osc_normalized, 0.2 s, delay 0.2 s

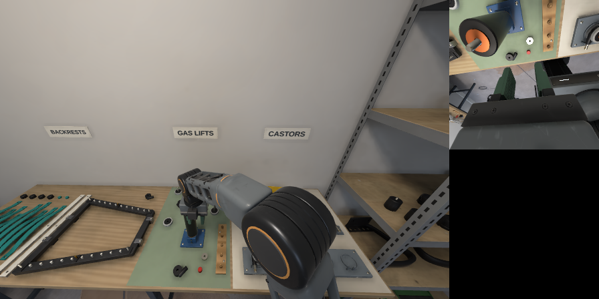R 404 285 247, 0 0 -100, 0 -100 0, 38. Base. Camera 30 168 766, 87 2 -49, 2 -100 0

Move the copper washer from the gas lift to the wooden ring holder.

[0.153, 0.122, 0.020, 0.000, 0.000, -0.198, 0.20, 0.000, 0.000, 0.000]
